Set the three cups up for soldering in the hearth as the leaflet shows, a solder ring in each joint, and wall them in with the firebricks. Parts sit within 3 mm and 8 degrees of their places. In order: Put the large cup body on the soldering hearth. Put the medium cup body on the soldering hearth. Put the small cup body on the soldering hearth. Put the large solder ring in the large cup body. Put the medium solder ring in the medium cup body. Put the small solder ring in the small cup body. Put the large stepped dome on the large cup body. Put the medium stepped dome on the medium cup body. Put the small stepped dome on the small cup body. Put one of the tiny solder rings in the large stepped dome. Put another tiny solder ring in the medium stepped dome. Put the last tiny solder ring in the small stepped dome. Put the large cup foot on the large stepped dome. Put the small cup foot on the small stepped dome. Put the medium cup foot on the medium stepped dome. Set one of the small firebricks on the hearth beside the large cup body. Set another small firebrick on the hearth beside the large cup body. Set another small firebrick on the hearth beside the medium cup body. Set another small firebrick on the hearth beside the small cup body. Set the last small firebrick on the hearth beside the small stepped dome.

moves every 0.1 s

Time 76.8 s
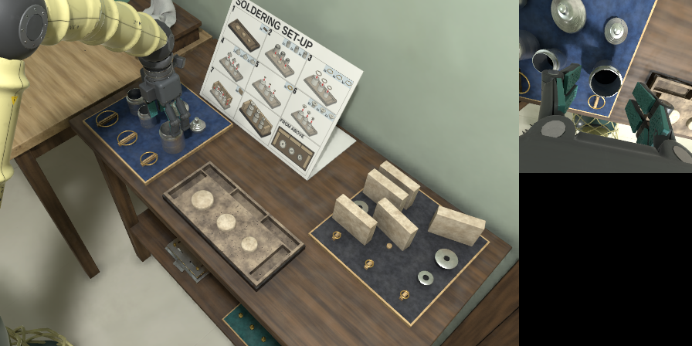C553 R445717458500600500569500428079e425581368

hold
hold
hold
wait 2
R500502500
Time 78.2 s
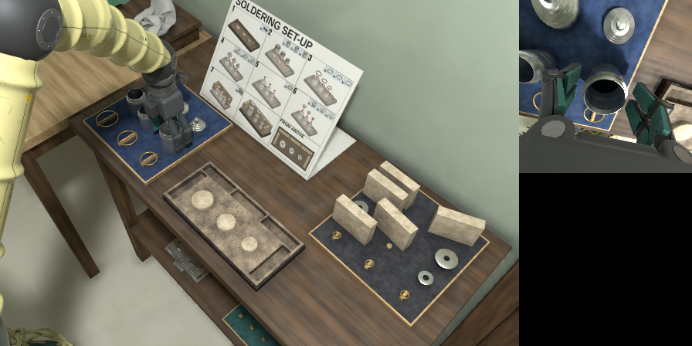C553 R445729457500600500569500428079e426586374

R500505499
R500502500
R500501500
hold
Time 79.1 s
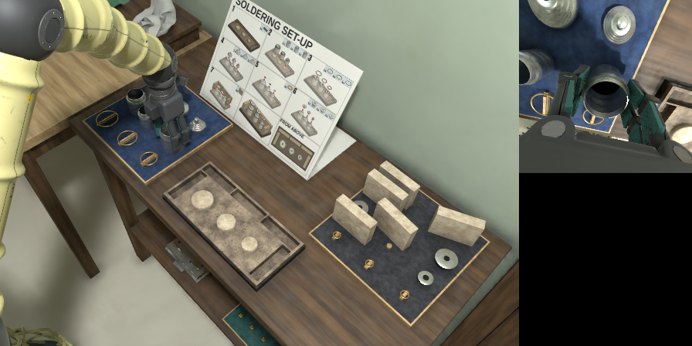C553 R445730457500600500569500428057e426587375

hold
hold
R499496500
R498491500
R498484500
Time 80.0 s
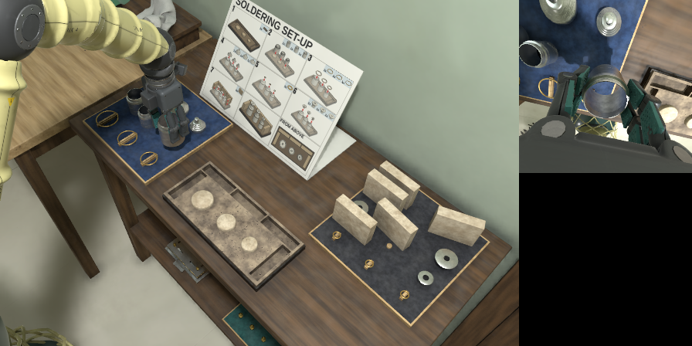C553 R447717451500600500569500428057e425580366

R517489464
R519497461
R520499460e516490472
R521500460
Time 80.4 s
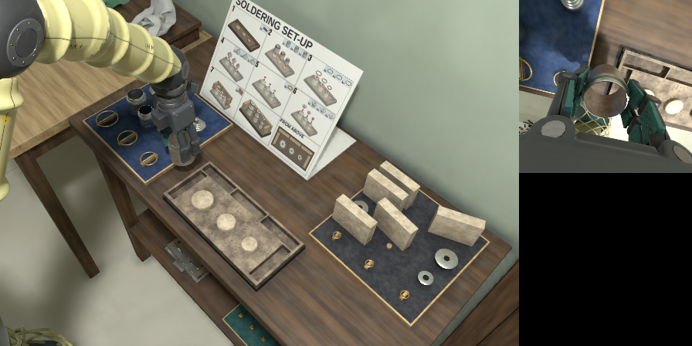C553 R456715434500600500569500428057e431574353

R520501461
R518502461
R516502462
R514505468
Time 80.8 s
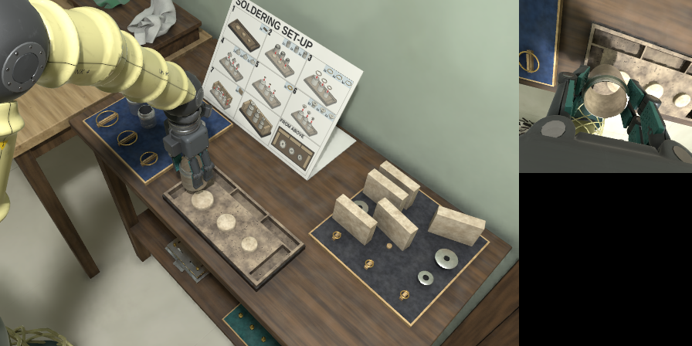C553 R463716419500600500569500428057e436570342

R512507477
R507510486
R504510493
R502508497
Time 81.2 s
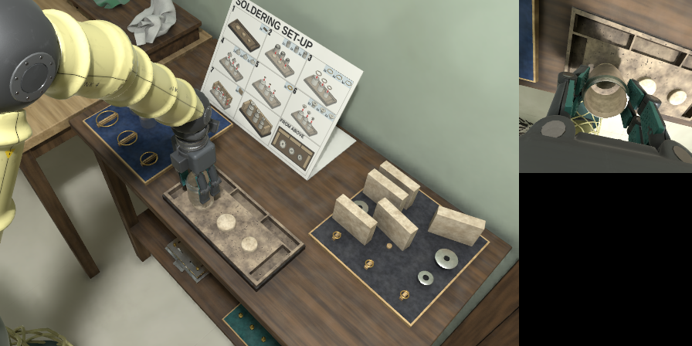C553 R467721411500600500569500428057e439571339

R500505499
hold
R499500500
hold
hold
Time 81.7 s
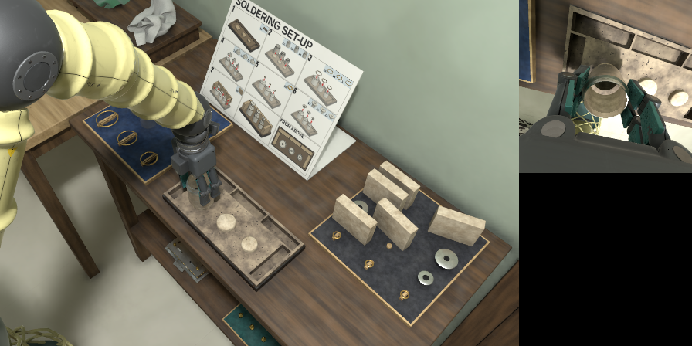C553 R467722411500600500569500428057e439571340

R500502501
R500504502
R500506502
R500506502
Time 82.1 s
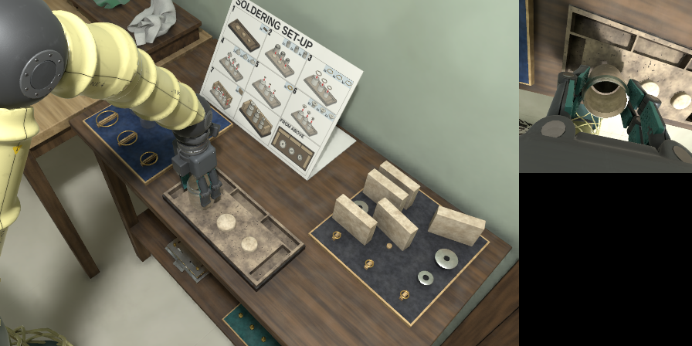C553 R467724412500600500569500428057e440572342

R500505501
R500505500
R500505500
R500504501
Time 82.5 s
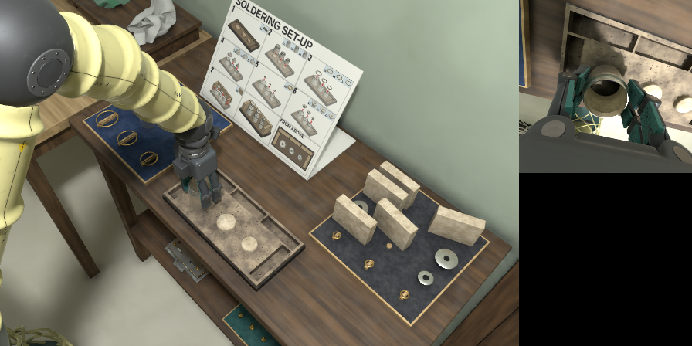C553 R467727412500600500569500428057e440573344

hold
hold
R500501501501500500515
R500501501501500500513
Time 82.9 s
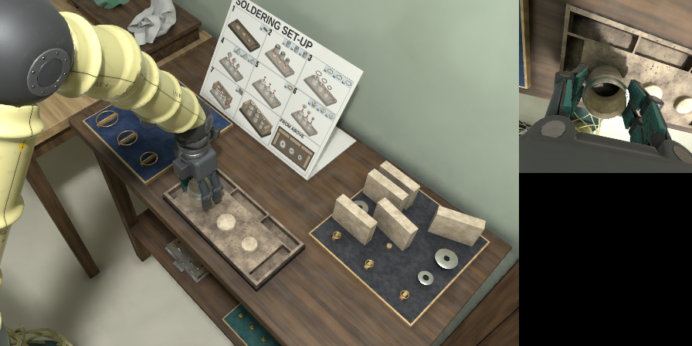C553 R467727412500600500569500428070e440573344

hold
hold
hold
hold
R499497500
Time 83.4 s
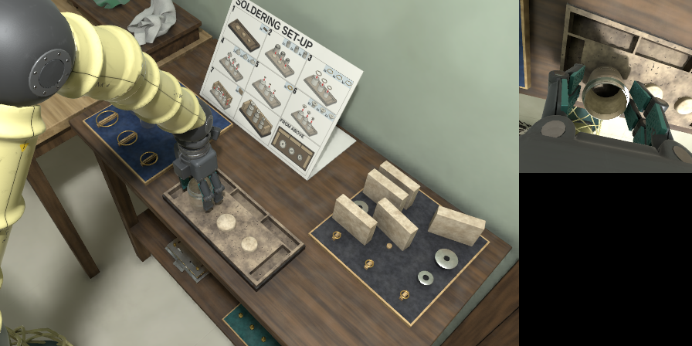C553 R467727412500600500569500428070e441573344

R499492500
R500486500
R500480501
R499473502
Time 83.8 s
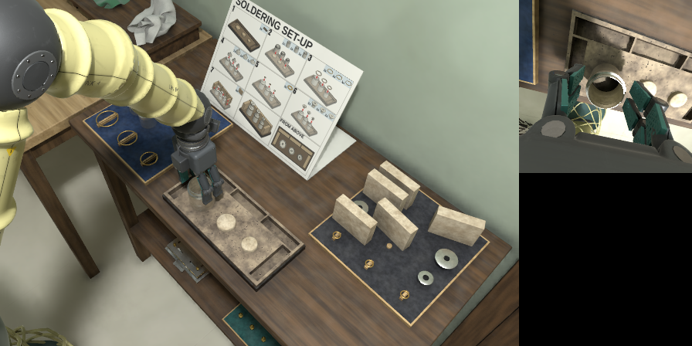C553 R467721412500600500569500428070e439571341

R497468505e493490482
R489471516500499500500
R483478527499497500503
R479488534499494500500
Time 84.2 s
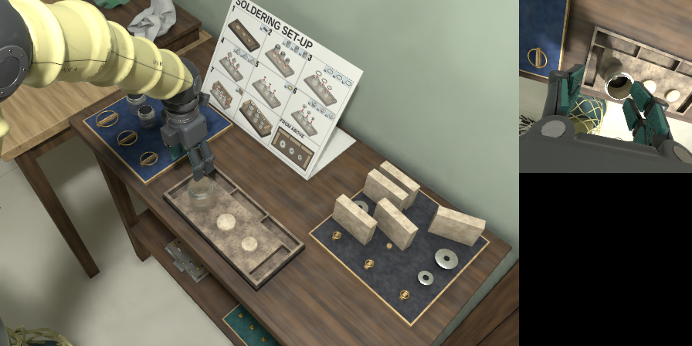C553 R461708421501600500571499430073e434568338

R478496536500492501500
R478499535500490501496
R478499536500487500495
R477498536501486500500
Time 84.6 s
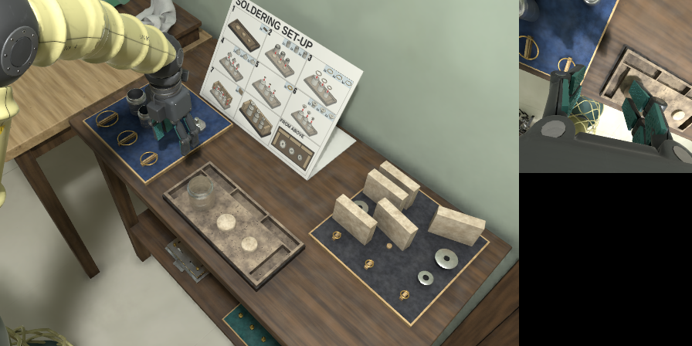C553 R451708437500600499583499444068e432571347

R477498535501485500500
R478500533501485500500
R479501532500485500500e505513519
R479500532500485501500
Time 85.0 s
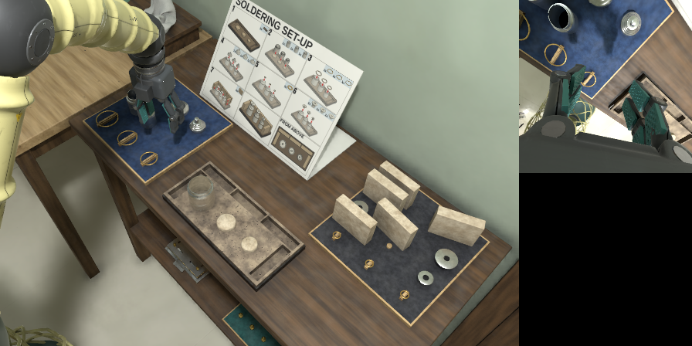C553 R442707452500600499593499464068e432576356

R479500532501485501500
R480499533501484500500
R479499534500484500503
R478500535500486500500
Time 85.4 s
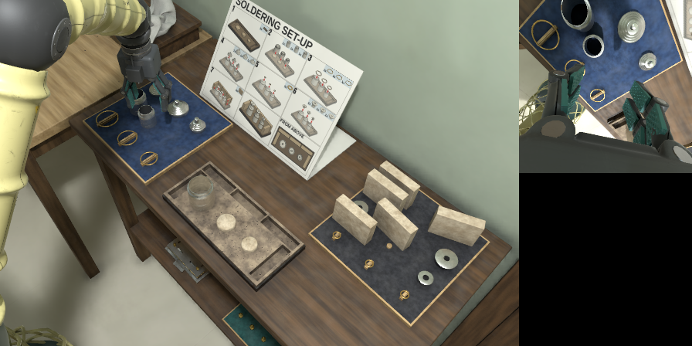C553 R432707467500600499599500488072e432582365

R478501536501487500496
R477501537501488500500
R477503536501489500500
R478509534501492500500
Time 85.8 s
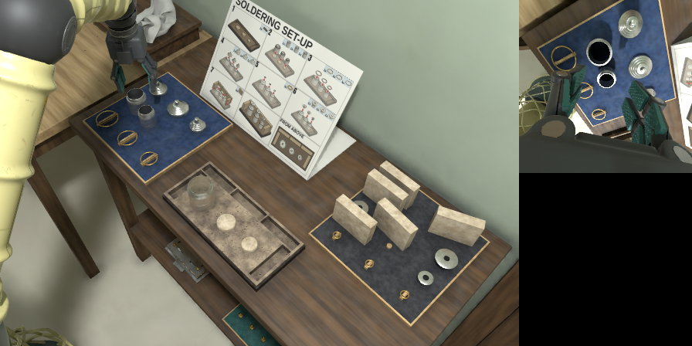C553 R422708483500600500600500505067e429590377

R480514530501495501500
R487519520500497500500
R495523510
R498519503501500500500
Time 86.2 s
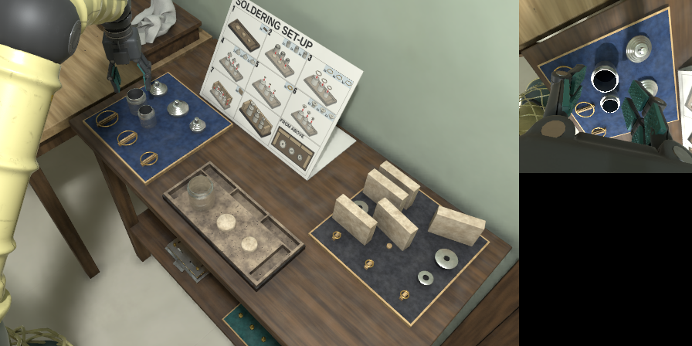C553 R417717491500600499600500509067e425598387

R499512500
R499508499
R499506499e505503501
hold
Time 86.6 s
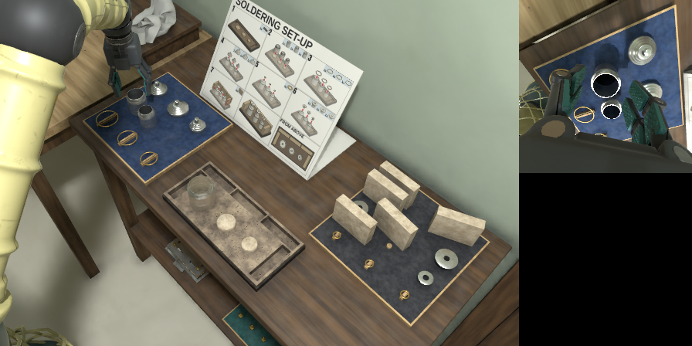C553 R417720490500600500600500509067e426600388

hold
hold
hold
R500502500
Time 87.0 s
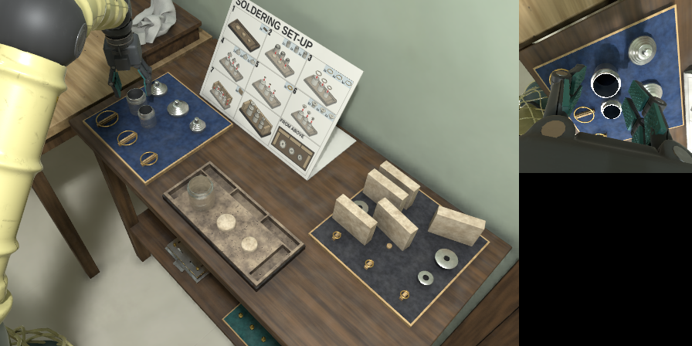C553 R417720490500600500600500509067e427600388

R500505499
R500510499
R500514499
R500516499
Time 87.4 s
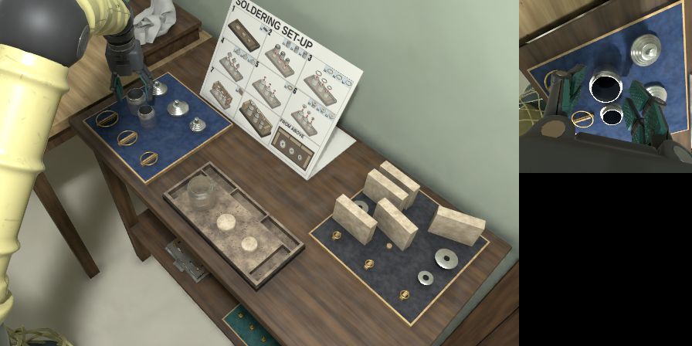C553 R417725490500600500600500509067e427602389

R500517499
R500514500
R500510500
R500506500
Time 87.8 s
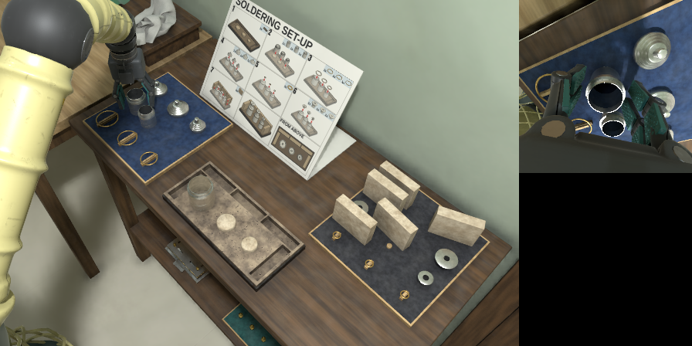C553 R417731490500600500600500509067e427604391

R500504501
R500502501
hold
R500500500500500500479
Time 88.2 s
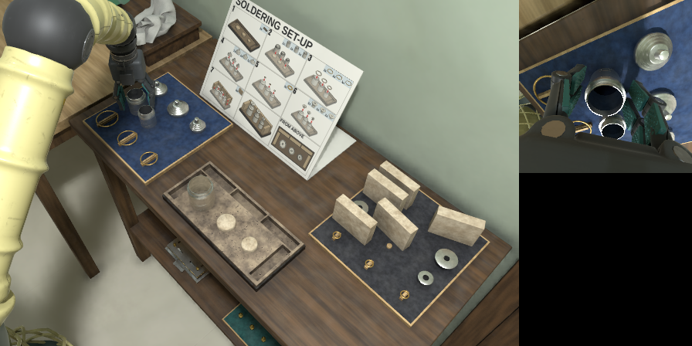C553 R417732490500600500600500509067e427605392

hold
hold
hold
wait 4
R500496500
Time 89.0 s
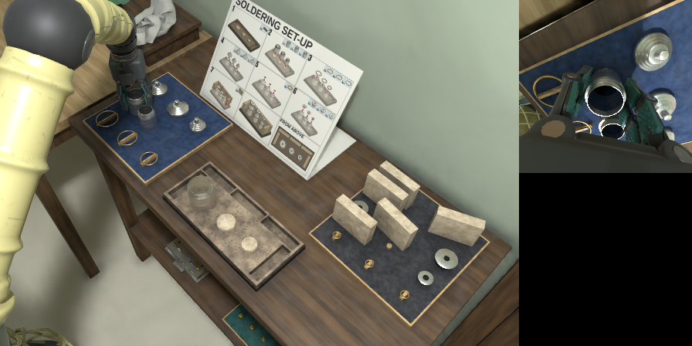C553 R417732490500600500600500509050e427605392

R500492500
R500484500
R500477499
R499469499
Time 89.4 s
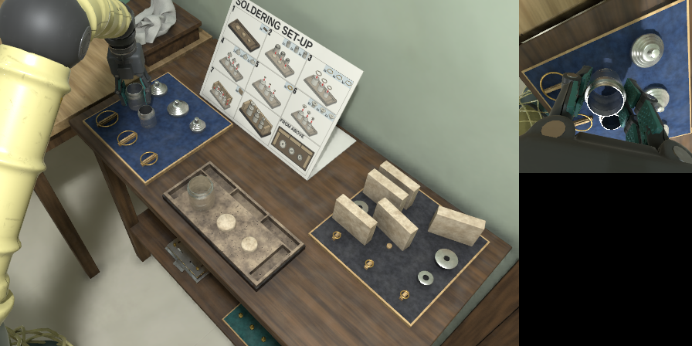C553 R418726490500600500600500509050e427602390

R499463499
R503461495
R508463490
R515473479
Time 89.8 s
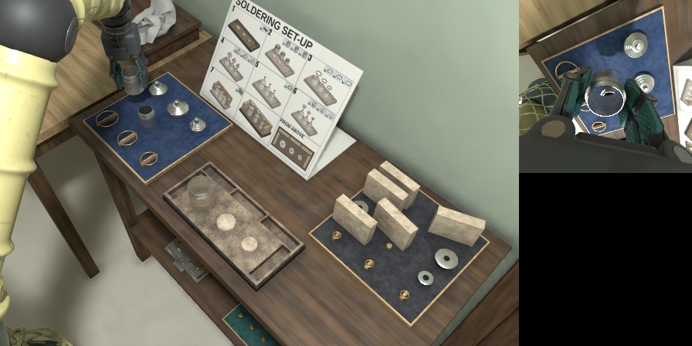C553 R418711489500600500600500509050e427594382

R522484469e518482471
R525494464
R526499463
R525501464
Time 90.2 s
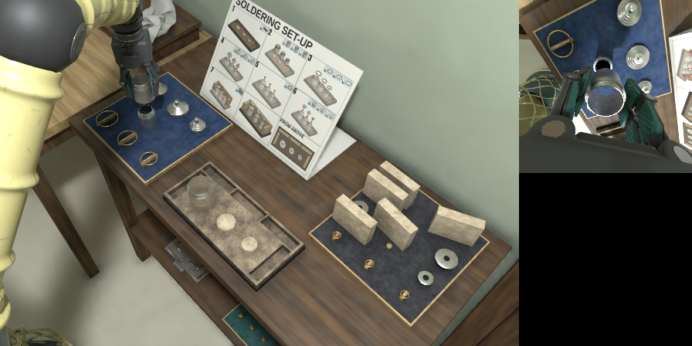C553 R430706473500600501600500509050e434586369

R525500464
R524499464
R523498464
R524498464e518491470
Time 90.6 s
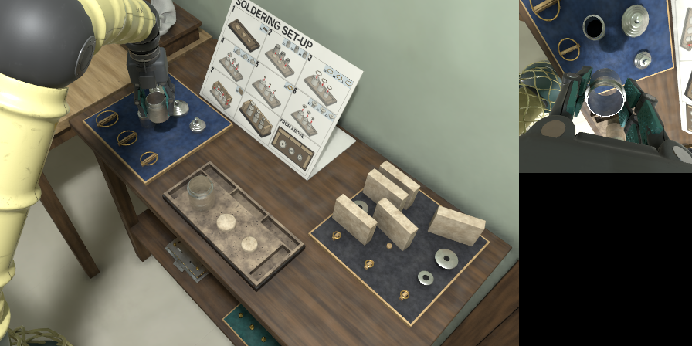C553 R440706457500600501600500509050e441581357

R525498464
R524500464
R523500464
R523500464
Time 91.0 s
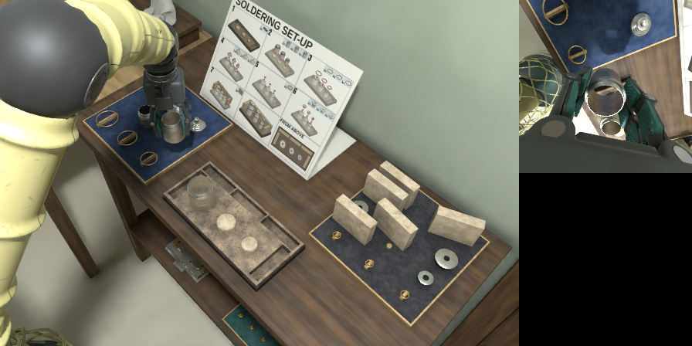C553 R451706441500600501600500509050e448577343

R525500464
R525500463
R524499464e514497467
R523499464
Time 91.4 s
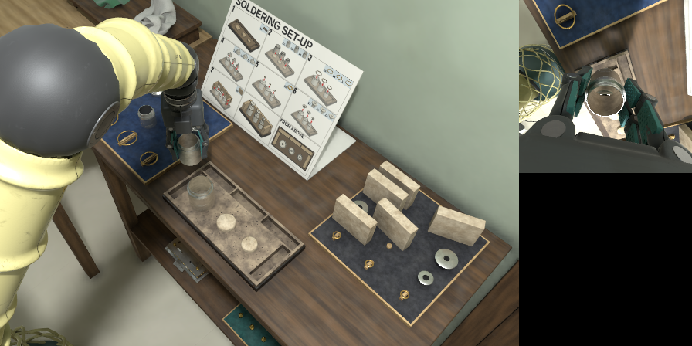C553 R462706424500600501600500509050e454575328

R523499463
R524500463
R525500463
R525502463
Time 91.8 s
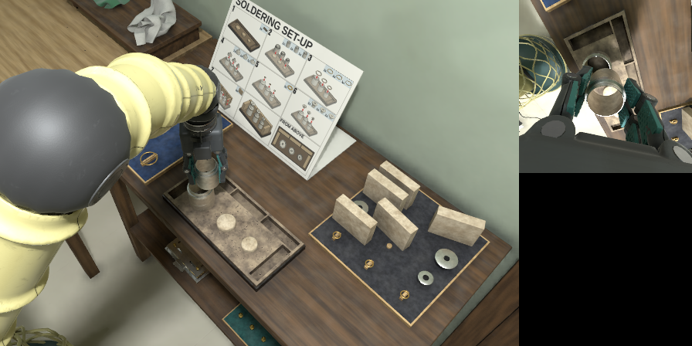C553 R472706410500600501600500509050e459574313

R523505464e512503470
R517517474
R510530485
R504532495
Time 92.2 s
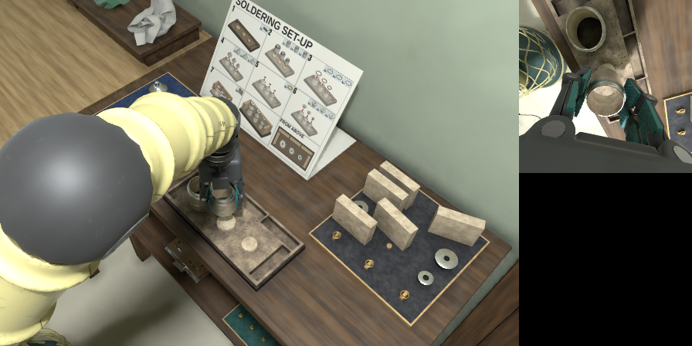C553 R481711396500600501600500509050e465577307

R500526499
R499518500
R500512501
R500508502
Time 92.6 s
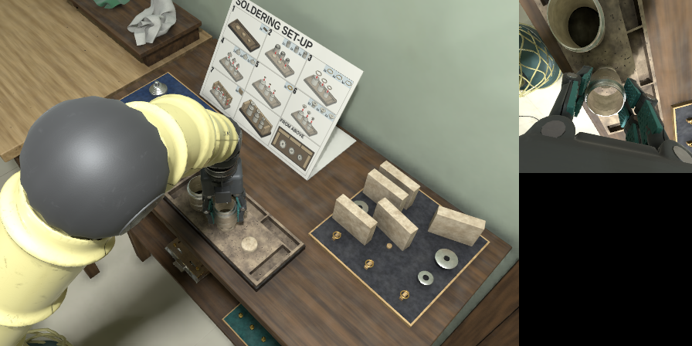C553 R482723396500600500600500509050e466579313

R500505502
R500503501
R500502500
hold
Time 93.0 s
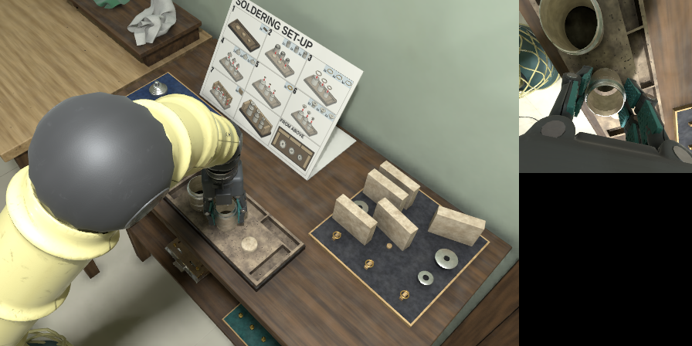C553 R482725396500600500600500509050e467580314

hold
hold
R499500500
R499501500
R499502500
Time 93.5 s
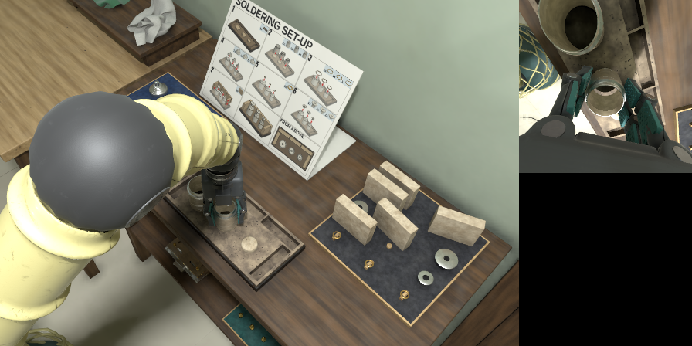C553 R482725396500600500600500509050e467580315

R499502500
R499502500
R499502500
hold
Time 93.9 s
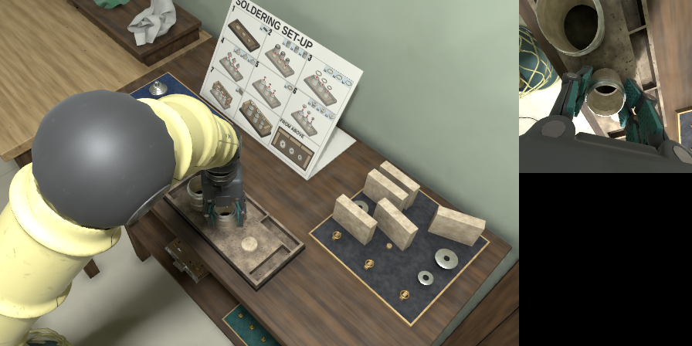C553 R481727396500600500600500509050e467580316

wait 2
R499500500
R499502500
R500503500
R500503500
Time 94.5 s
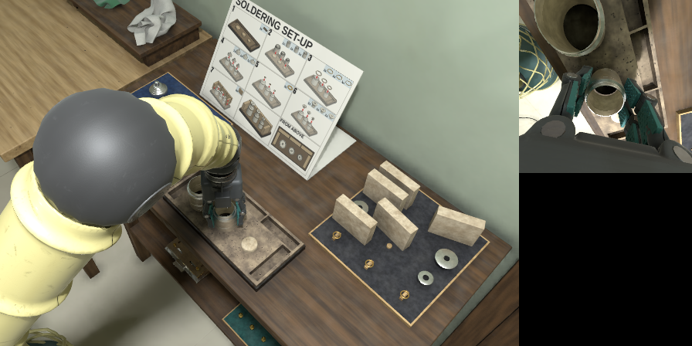C553 R481727396500600500600500509050e467581316

R500502500
R500502500
R500502500
R500502500
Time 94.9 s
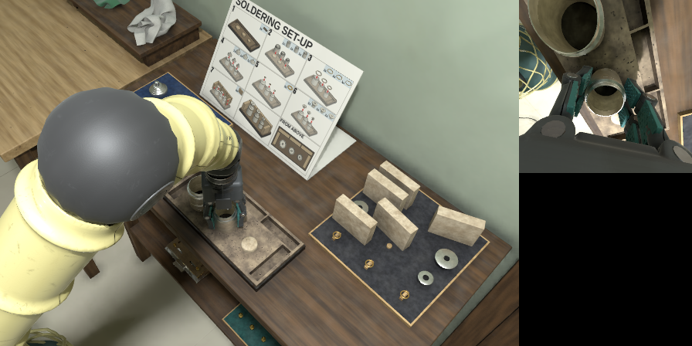C553 R481729396500600500600500509050e468581317

Re503503498
hold
hold
hold
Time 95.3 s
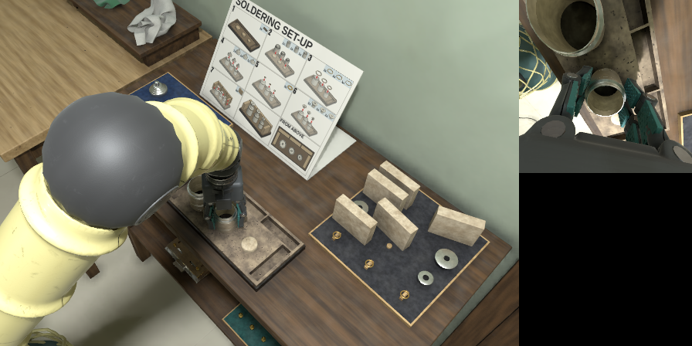C553 R481729396500600500600500509050e468582317

R500500501500500500514
R500500500500500500510
R500500500
hold
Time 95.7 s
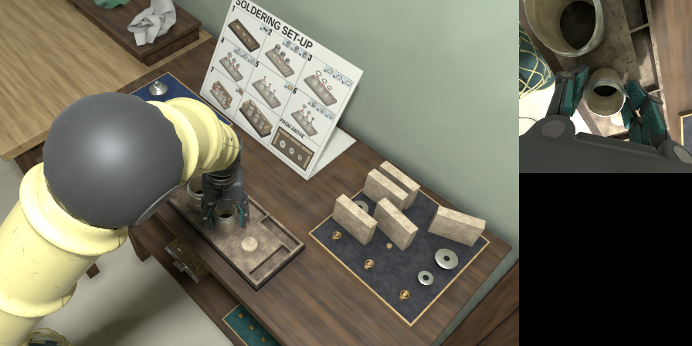C553 R482729396500600500600500509060e469582317

hold
hold
R499497500
R498493500
R498485499
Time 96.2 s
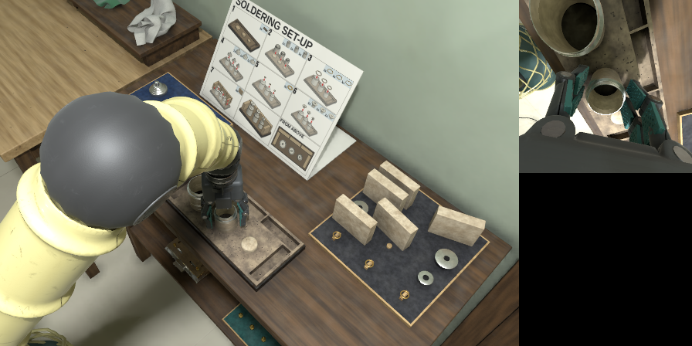C553 R481728396500600500600500509060e468581316

R498478499
R498471501
R496467506
R489473517
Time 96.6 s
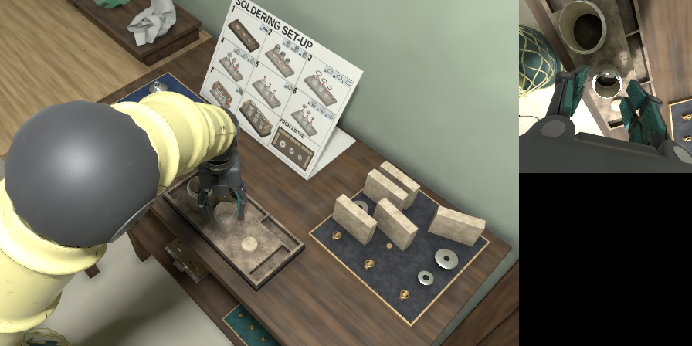C553 R481718396500600500600500509060e464577309

R482482528
R478491535e492499525
R476497536
R477499536
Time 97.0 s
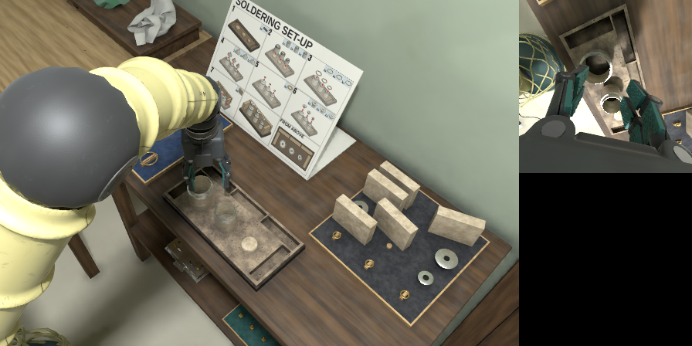C553 R472710409500600500600500509060e459576319

R477499537
R477499537
R476500536
R476500537
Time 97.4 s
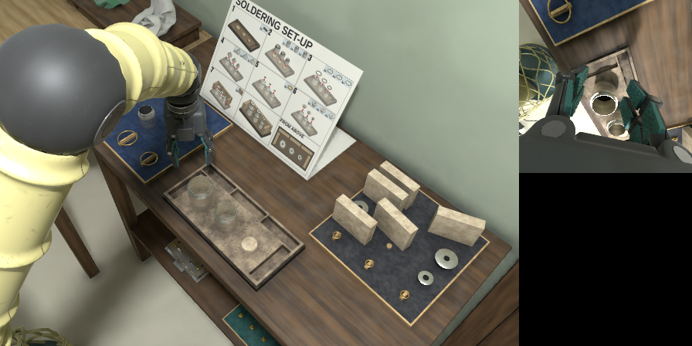C553 R461710427500600499600500509060e454577334

R476501538e492508531
R476501537
R476501535
R474499536
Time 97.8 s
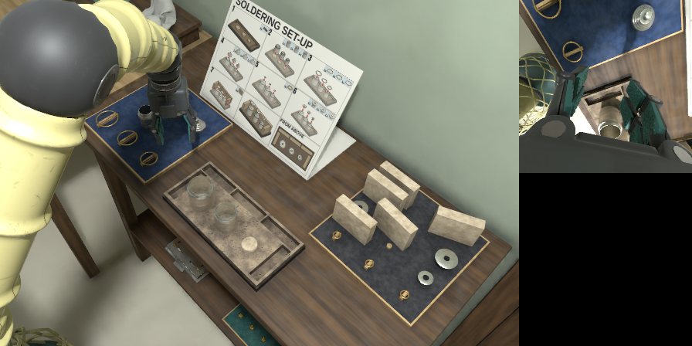C553 R450711443500600499600500509060e448580348

R473498537
R473500536
R474501535
R474501535
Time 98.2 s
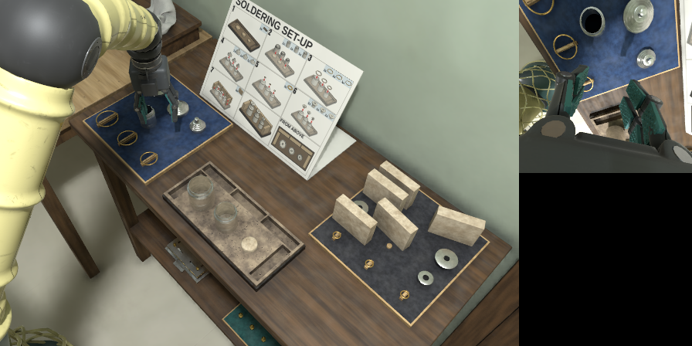C553 R438710460500600499600500509060e440583362

R475503534e488513526
R476507532
R479512529
R484517521
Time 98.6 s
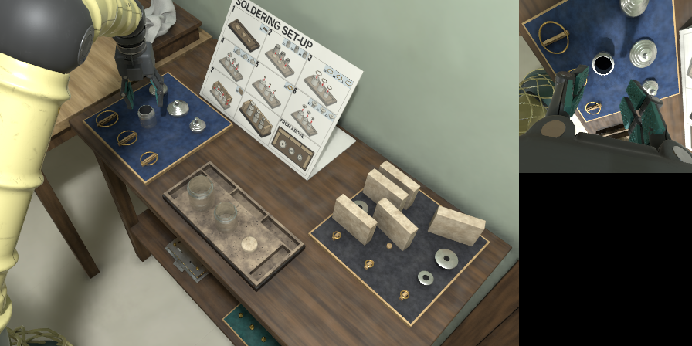C553 R428713474500600499600500509060e434590374

R491520513
R498517506
R500512501
R500508499
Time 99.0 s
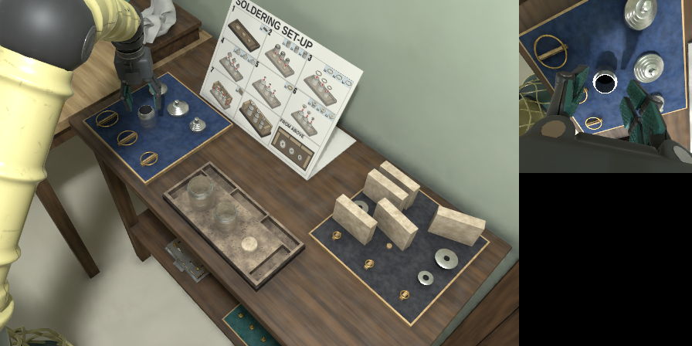C553 R425720478500600500600500509060e433594379

R500506499
R500503500
hold
hold
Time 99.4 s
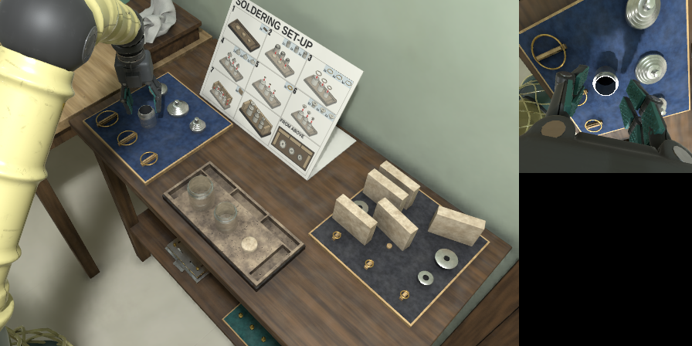C553 R425722478500600500600500509060e433595380

R500502500
R501506500
R500511500
R500514500
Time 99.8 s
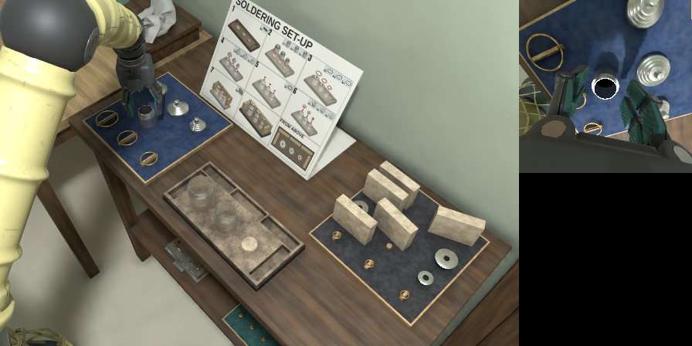C553 R425726478500600500600500509060e433596381

R500516500
R500516500
R500513500
R500508499
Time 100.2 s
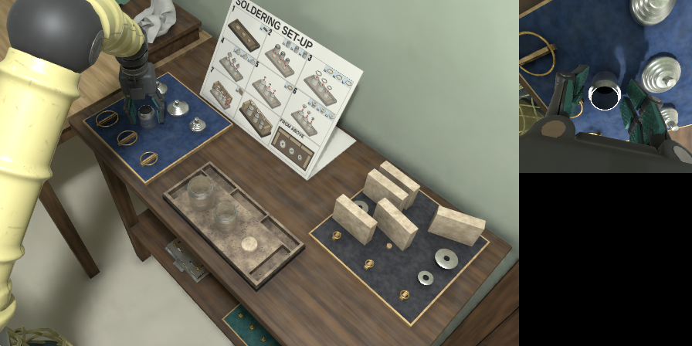C553 R426732478500600500600500509060e433599384

R499505499
R499503500
hold
hold
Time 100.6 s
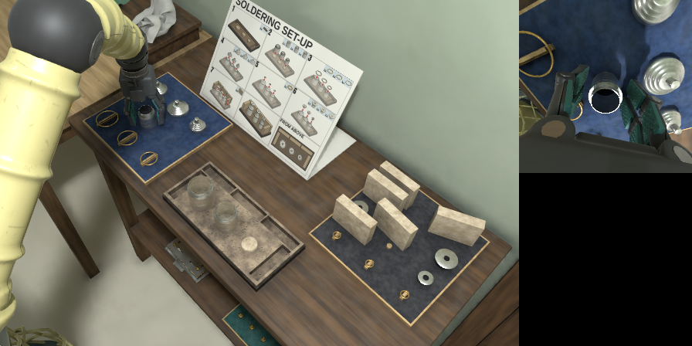C553 R425734478500600500600500509060e433600385

R500500500500500500478
hold
hold
hold
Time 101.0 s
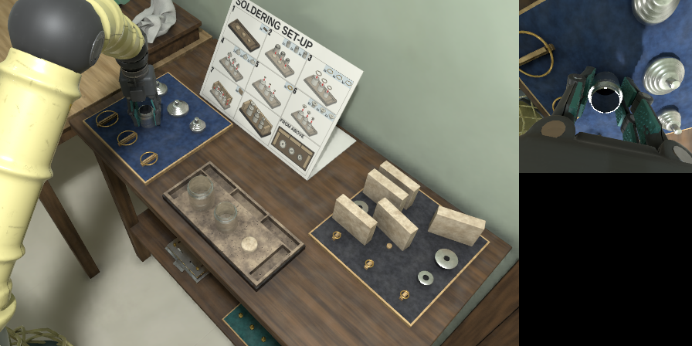C553 R425734478500600500600500509041e433600385

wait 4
R499496499
R499492499
R499484500
R499477500
